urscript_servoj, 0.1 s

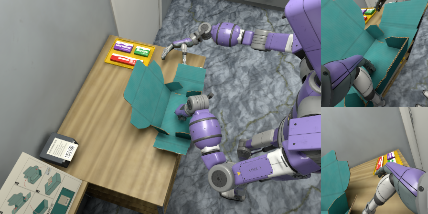R joints 45 38 -22 52 115 -51 -14, 575 -269 927, 9 88 -47, 100 -10 0, 96, tips 15 -13 123, 21 106 124, 4 106 125, -13 107 121. L joints 56 23 -61 100 37 -88 38, 418 24 891, -32 12 -94, -87 36 34, 80, tips 15 4 124, 23 -90 125, 6 -91 125, -10 -41 64. Torso joints 510. Base. Camera 379 555 1994, 15 -45 -88, -96 -29 -2
servoj([0.7878, 0.6635, -0.3837, 0.9140, 2.0057, -0.8895, -0.2504]) # right
rq_move(0) # right
set_thumb([0.015, -0.013, 0.123]) # right
set_index([0.021, 0.106, 0.124]) # right
set_middle([0.004, 0.106, 0.125]) # right
set_ring([-0.013, 0.107, 0.121]) # right
servoj([0.9822, 0.4032, -1.0569, 1.7533, 0.6519, -1.5307, 0.6664]) # left
rq_move(43) # left
set_thumb([0.015, 0.004, 0.124]) # left
set_index([0.023, -0.090, 0.125]) # left
set_middle([0.006, -0.091, 0.125]) # left
set_ring([-0.010, -0.041, 0.064]) # left
set_torso([0.510])
set_base([0.000, 0.000, 0.0000])

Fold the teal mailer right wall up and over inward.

servoj([0.7875, 0.6364, -0.4066, 0.9505, 1.9821, -0.8648, -0.2013]) # right
set_thumb([0.015, -0.012, 0.122]) # right
servoj([0.9793, 0.3951, -1.0676, 1.7187, 0.6630, -1.5367, 0.6539]) # left
rq_move(54) # left
set_thumb([0.015, -0.001, 0.125]) # left
set_index([0.023, -0.092, 0.125]) # left
set_middle([0.006, -0.092, 0.125]) # left
set_ring([-0.010, -0.040, 0.064]) # left
set_base([0.000, 0.000, -0.0001])
